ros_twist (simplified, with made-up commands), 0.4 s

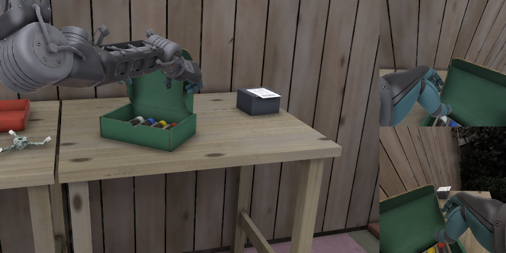R 517 -227 168, 28 67 -69, 93 -35 4, 47, tips 15 18 124, 20 86 123, 4 74 125, -12 74 121. L 461 -57 166, 64 -35 -69, -50 -86 -3, 48, tips 15 -18 124, 20 -86 121, 4 -75 126, -12 -74 122. Base. Camera -288 -1058 458, 67 65 -34, 70 -71 3

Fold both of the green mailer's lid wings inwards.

right_twist: {linear: {x: 0.023, y: -0.080, z: -0.002}, angular: {x: -0.03, y: 0.01, z: 0.60}}
right_gripper: {position: 0.040}
right_thumb: {thumb_x: 0.000, thumb_y: 0.000, thumb_z: 0.000}
right_index: {index_x: 0.000, index_y: -0.021, index_z: 0.002}
right_middle: {middle_x: 0.000, middle_y: 0.000, middle_z: 0.000}
right_ring: {ring_x: 0.000, ring_y: 0.000, ring_z: 0.000}
left_twist: {linear: {x: -0.032, y: 0.075, z: -0.003}, angular: {x: 0.03, y: 0.02, z: -0.63}}
left_gripper: {position: 0.042}
left_thumb: {thumb_x: 0.000, thumb_y: 0.000, thumb_z: 0.000}
left_index: {index_x: 0.006, index_y: 0.022, index_z: 0.009}
left_middle: {middle_x: 0.002, middle_y: -0.002, middle_z: -0.002}
left_ring: {ring_x: 0.000, ring_y: 0.000, ring_z: 0.000}
cmd_vel: {linear: {x: 0.000, y: 0.000}, angular: {z: 0.000}}
